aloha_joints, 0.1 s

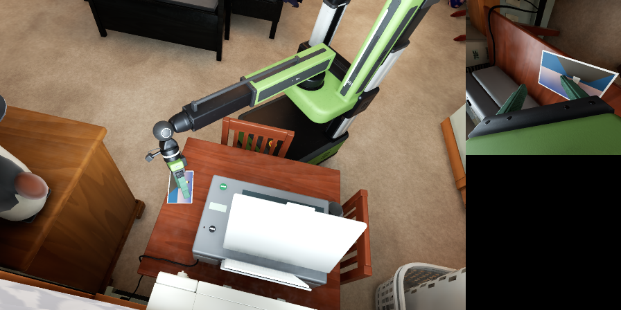R joints -2 249 35 -85 6, 833 176 41, 6 58 -81, -8 -81 -58, 83. Torso joints 278. Camera 983 625 1053, -34 -41 -85, -84 54 8
[-0.035, 0.249, 0.618, -1.492, 0.105, 0.75, 0.278]

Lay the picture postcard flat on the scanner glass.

[0.014, 0.245, 0.730, -1.520, 0.064, 0.77, 0.277]
